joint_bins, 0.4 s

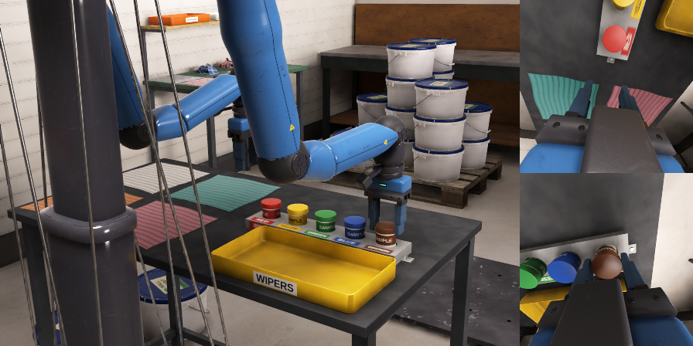R joints 12 7 88 0 -95 -12, 474 -302 919, 0 0 -100, 0 -100 0, 52. L joints -16 11 101 0 -111 -74, 476 101 1011, 0 0 -100, -100 0 0, 50. Torso joints 839. Base. Camera -801 -908 1485, 76 58 -30, 60 -80 -3

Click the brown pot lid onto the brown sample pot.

128 128 126 128 131 128 179 128 128 128 128 128 128 137 128 128 128 128
